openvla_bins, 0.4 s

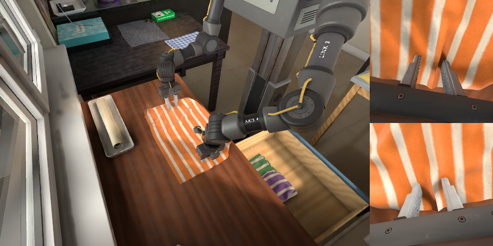R -69 -98 1129, 10 78 62, -89 35 -29, 36. L 98 154 911, -6 55 83, 89 -36 30, 36. Camera 1606, -1 -65 -76

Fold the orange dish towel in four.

129 128 128 128 127 129 72 128 128 128 128 128 128 71
